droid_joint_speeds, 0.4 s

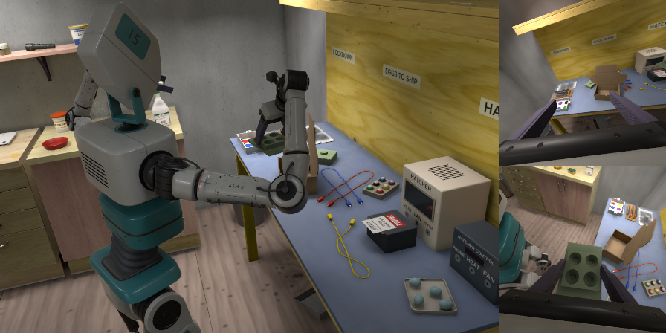R joints 76 60 -31 104 -65 103 -22, 416 -231 374, 16 60 -79, 97 -26 0, 84. L joints 49 82 21 136 -80 90 29, 366 292 486, 87 -27 -42, -34 -93 -12, 128. Torso joints 393. Base. Camera -410 -1147 859, 56 71 -43, 75 -65 -9

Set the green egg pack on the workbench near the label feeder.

[0.00, 0.01, 0.01, 0.01, 0.01, -0.01, 0.01, 0.35, 0.01, 0.02, 0.00, 0.01, 0.01, -0.01, 0.01, 0.00, 0.000, 0.051, 0.000, -0.129]
